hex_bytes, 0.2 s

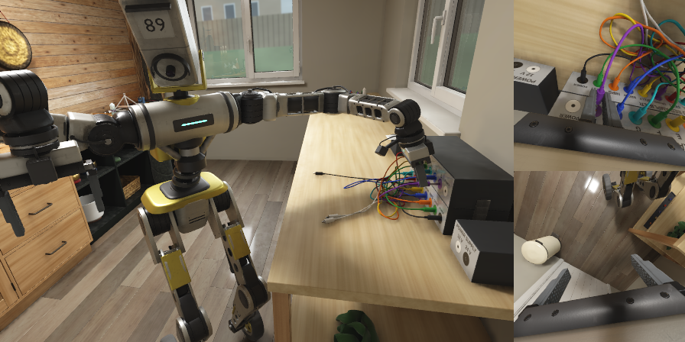R -356 247 443, 0 100 0, 83 0 56, 110. L 450 381 768, 33 94 -7, 21 0 98, 12. Base. Camera 507, -2 38 92, 100 6 0

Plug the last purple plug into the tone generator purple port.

8008008008008008000007F380B7FD800800800FF1800800800
